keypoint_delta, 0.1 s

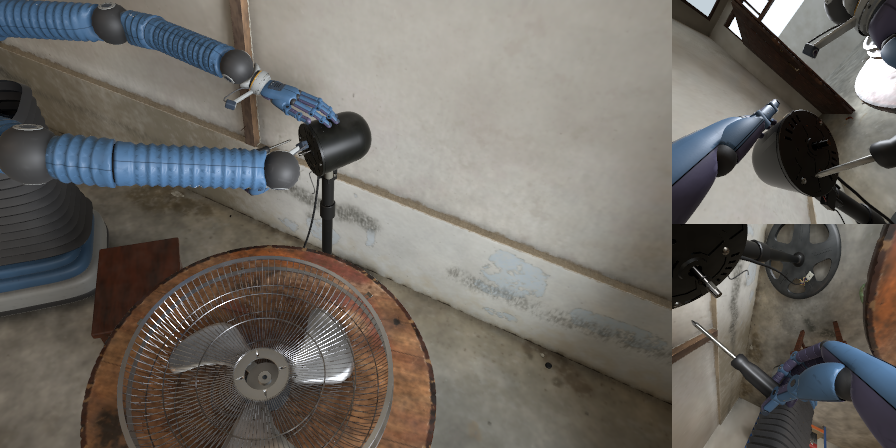R -204 781 952, -60 6 80, 1 100 -6, 22, tips 16 24 145, 23 61 142, 6 61 142, -10 45 133. L -60 769 1067, 45 88 -12, -81 47 36, 16, tips 62 -120 84, 26 -145 126, 5 -156 131, -15 -144 127. Camera 1616, 3 73 68, 100 -5 0

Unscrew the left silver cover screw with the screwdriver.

R500500500500514499500484500t503530498i498483493m500490496r500500500 L501508500493503503501500499t500499500i500497497m500500500r502498498
